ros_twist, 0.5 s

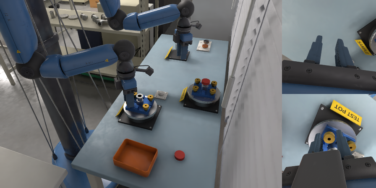R 352 -85 92, 0 0 -100, -64 77 0, 33. L 479 287 129, 0 0 -100, 64 -77 0, 31. Base. Camera 654 -668 643, -31 72 -62, 93 36 -4

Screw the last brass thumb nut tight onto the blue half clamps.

right_twist: {linear: {x: -0.001, y: -0.001, z: 0.001}, angular: {x: 0.00, y: 0.00, z: 1.31}}
right_gripper: {position: 0.031}
left_twist: {linear: {x: 0.000, y: 0.000, z: 0.000}, angular: {x: 0.00, y: 0.00, z: 0.00}}
left_gripper: {position: 0.031}
cmd_vel: {linear: {x: 0.000, y: 0.000}, angular: {z: 0.000}}
